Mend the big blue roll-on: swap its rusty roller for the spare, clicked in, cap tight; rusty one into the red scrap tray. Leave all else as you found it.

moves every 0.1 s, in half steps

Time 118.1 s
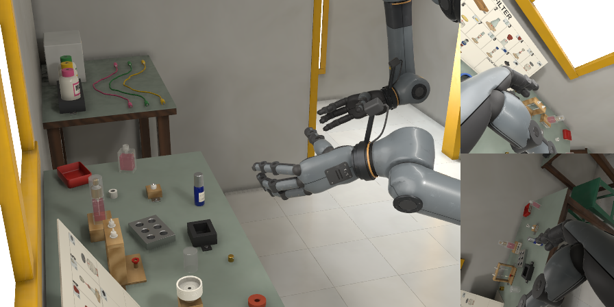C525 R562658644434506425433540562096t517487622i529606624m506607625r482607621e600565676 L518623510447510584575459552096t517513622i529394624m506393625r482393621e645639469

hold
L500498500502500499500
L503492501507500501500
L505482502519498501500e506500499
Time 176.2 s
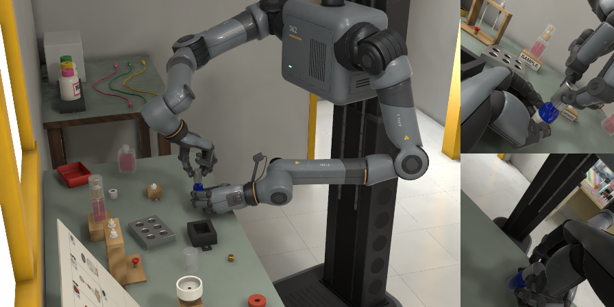C525 R469695636500600499589500546016t517530623i525562624m506563624r487542557e462635707 L471713634433534566570501571019t517475623i525438625m506439624r486457556e608687634

hold
hold
hold
hold
hold
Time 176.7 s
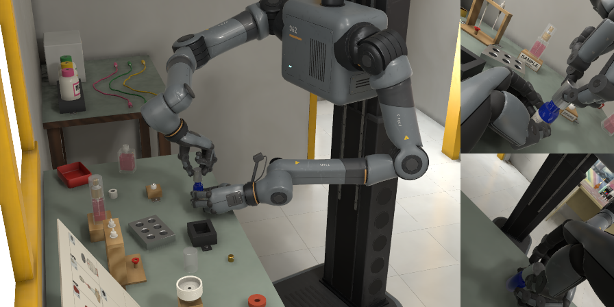C525 R469694636500600500589500546016t517530623i525562624m506563624r487542557e462635707 L471713634433534566570501571019t517475623i525438625m506439624r486457556e608687634

R500484500500506500500e494488506
R500466500500516500500e488482516
R499458507500540500500e478486539
R499460514500566500500e470492571 Lt506455479m500520490
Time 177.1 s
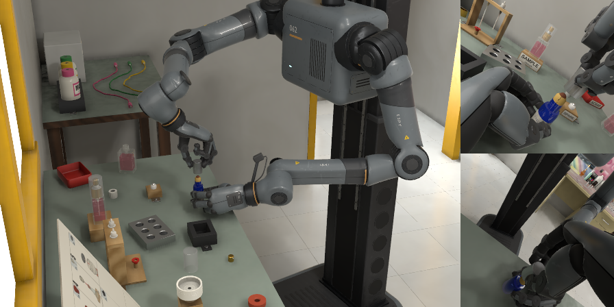C525 R470687637500600500597500525016t517530623i525562624m506563624r487542557e460632712 L471713634433534566570501571019t517475623i525438625m506439624r486457556e608687634

R492474532500576500500
R491490546500578500500
R489500551500578500500
R489502551500578500500
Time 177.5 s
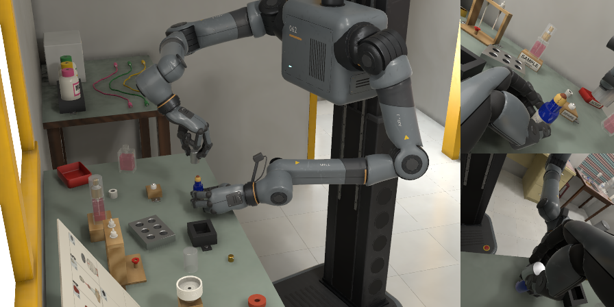C525 R467685647500600500594500467016t517530623i525562624m506563624r487542557e455633735 L471713634433534566570501571019t517475623i525438625m506439624r486457556e608687634

R489500551500578500500e504484621
R490502549500578500500e512476614
R492510543500576500500e520478603
R493522538500576500500
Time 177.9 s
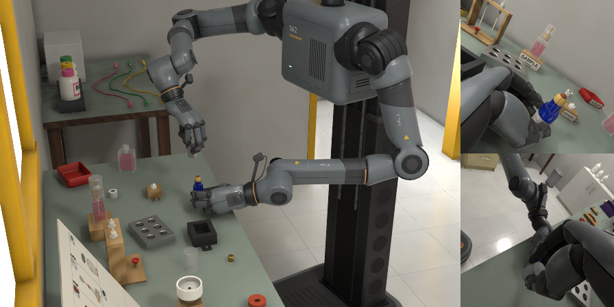C525 R465685656500600500565500424016t517530623i525562624m506563624r487542557e457629760 L471713634433534566570501571019t517475623i525438625m506439624r486457556e608687634

R496548525500568500500
R496572514500558500500
R497580504500548500500
R500578500499538503500
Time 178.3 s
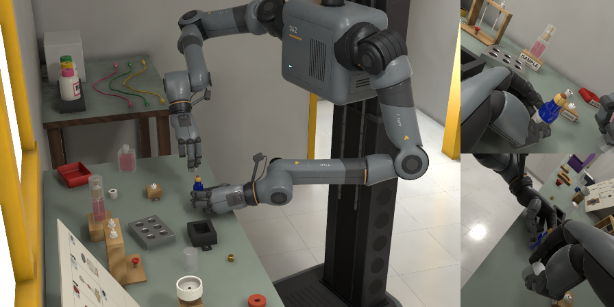C525 R464701660501600500522500403016t517530623i525562624m506563624r487542557e462632770 L471713634433534566570501571019t517475623i525438625m506439624r486457556e608687634

R502566499499522503500
R502552499
R499536498
R497524499
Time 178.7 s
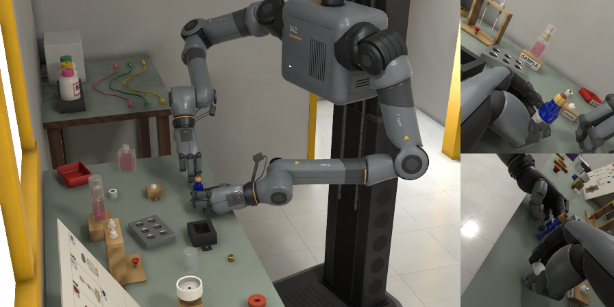C525 R465711660500600500516500401016t517530623i525562624m506563624r487542557e464639770 L471713634433534566570501571019t517475623i525438625m506439624r486457556e608687634

R500518500
R500514500
hold
R500508500
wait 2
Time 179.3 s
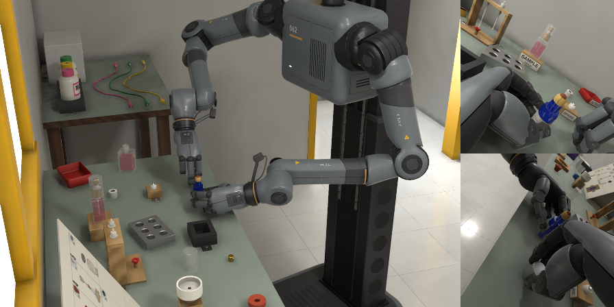C525 R465712660500600499516499401016t517530623i525561624m506563624r487542557e464641770 L471713634433534566570501571019t517475623i525438625m506439624r486457556e608687634

R499504498t501510498i500496499m500495499
R499502498t501500500i500499500m500499500
Rt500499500i500501500m500501500
Rt500499500i500502500m500502500
Rt500499500i500503500m500503500
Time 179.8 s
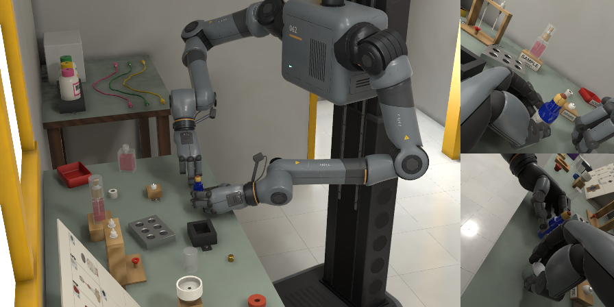C525 R465712659500600499516500401020t517527624i525562624m506564624r487542557e464641770 L471713634433534566570501571019t517475623i525438625m506439624r486457556e608687634

R500498500t500498500i500503500m500503500
R498482501t500492500i501509500m500509500r500499504
R498462501t500488500i501514500m500513500r500499505
R500442500r500498506
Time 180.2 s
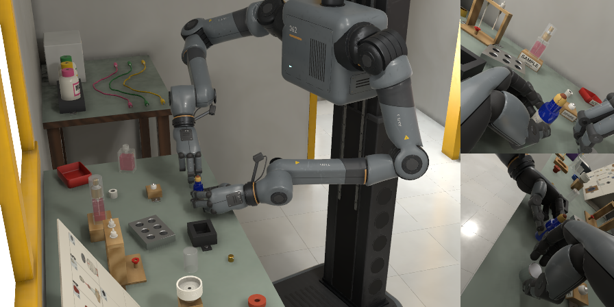C525 R464709660500600500516500401032t517522624i526570624m506571625r487541559e464639771 L471713634433534566570501571019t517475623i525438625m506439624r486457556e608687634

R499426498r500499505
R500422488r500500504
R504432475
R512460450
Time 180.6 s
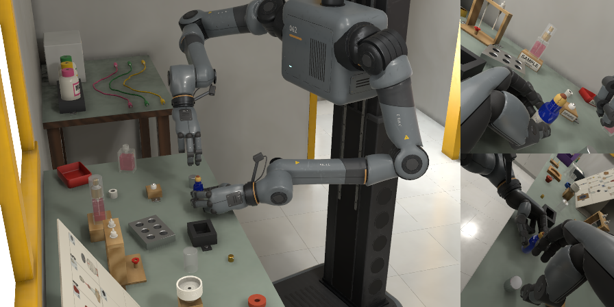C525 R465692657500600500516500401048t517515624i526579624m506579625r487540566e462632770 L471713634433534566570501571019t517475623i525438625m506439624r486457556e608687634

R518486429r500500501e478518435
R520502419
R519506421
R516506437
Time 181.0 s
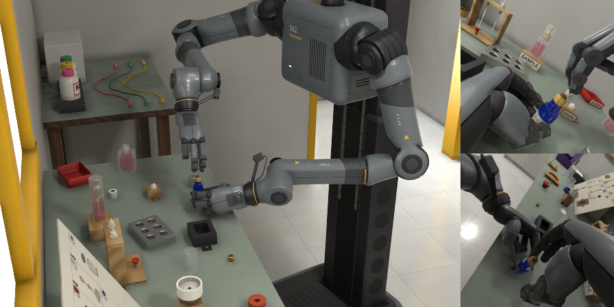C525 R469691641500600500517500401048t517514624i526579624m506579625r487540567e458637754 L471713634433534566570501571019t517475623i525438625m506439624r486457556e608687634

R510504456
R505502477
hold
hold
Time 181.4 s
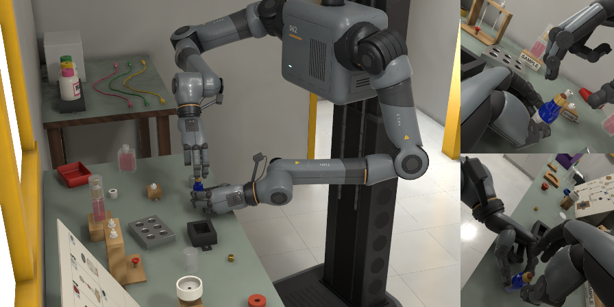C525 R471691635500600500517500401048t517514624i526579624m506579625r487540567e457639748 L471713634433534566570501571019t517475623i525438625m506439624r486457556e608687634

hold
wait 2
R498500501
hold
hold
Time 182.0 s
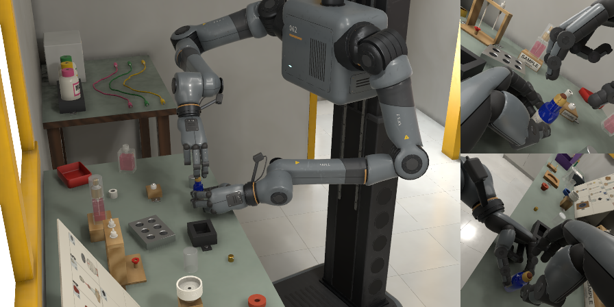C525 R471691635500600500517500401048t517514624i526579624m506579625r487540567e457639749 L471713634433534566570501571019t517475623i525438625m506439624r486457556e608687634

hold
R499508498t500505500i500495500m500495500
R497518499
R498524501t500505500m500495500
R500528500t500504500i500496500m500495500
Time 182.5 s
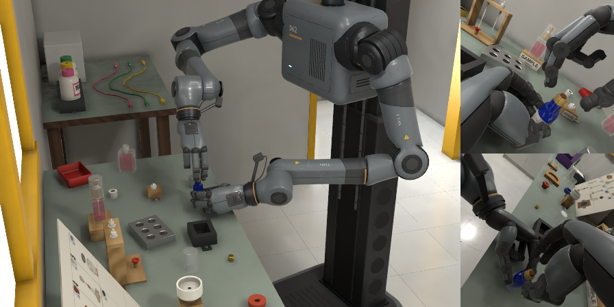C525 R471695635500600500517500401039t517519624i526574624m506574624r487540567e458641749 L471713634433534566570501571019t517475623i525438625m506439624r486457556e608687634

R500526500t500504500i500496500m500495500
R500520500t500504500i500496500m500495500
R500512500500502500500t500504500i500496500m500495500
Rt500504500i500496500m500495500
